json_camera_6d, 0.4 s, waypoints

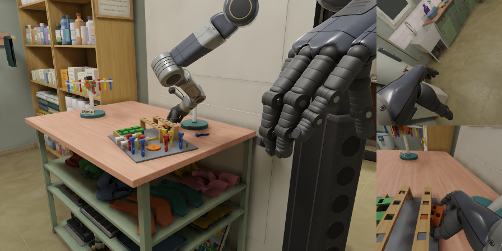R -101 2 1345, -49 86 15, -21 -28 94, 43, tips 15 7 124, 15 87 125, 6 44 74, -10 40 66, -21 39 60. L 134 7 281, 0 96 29, 96 -8 26, 96, tips 15 12 123, 21 -106 124, 4 -106 125, -13 -107 122, -28 -104 102. Base. Camera 1215, 0 -96 -28
{"right": {"position": [-0.101, 0.002, 1.345], "rotation": [-0.845, -0.430, -0.316, -0.208, -0.279, 0.937], "gripper": 0.043, "thumb": [0.015, 0.007, 0.124], "index": [0.015, 0.087, 0.125], "middle": [0.006, 0.044, 0.074], "ring": [-0.010, 0.040, 0.066], "little": [-0.021, 0.039, 0.060]}, "left": {"position": [0.134, 0.007, 0.281], "rotation": [-0.271, -0.276, 0.922, 0.963, -0.077, 0.259], "gripper": 0.096, "thumb": [0.015, 0.012, 0.123], "index": [0.021, -0.106, 0.124], "middle": [0.004, -0.106, 0.125], "ring": [-0.013, -0.107, 0.122], "little": [-0.028, -0.104, 0.102]}, "base": [0.000, 0.000, 0.000]}

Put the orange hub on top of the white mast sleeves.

{"right": {"position": [-0.101, 0.003, 1.345], "rotation": [-0.846, -0.431, -0.314, -0.206, -0.279, 0.938], "gripper": 0.035, "thumb": [0.015, 0.013, 0.124], "index": [0.015, 0.081, 0.125], "middle": [0.006, 0.044, 0.074], "ring": [-0.010, 0.040, 0.065], "little": [-0.021, 0.039, 0.060]}, "left": {"position": [0.134, 0.007, 0.281], "rotation": [-0.271, -0.277, 0.922, 0.963, -0.077, 0.260], "gripper": 0.096, "thumb": [0.015, 0.012, 0.123], "index": [0.021, -0.106, 0.124], "middle": [0.004, -0.106, 0.125], "ring": [-0.013, -0.107, 0.122], "little": [-0.028, -0.104, 0.102]}, "base": [0.000, 0.000, 0.000]}
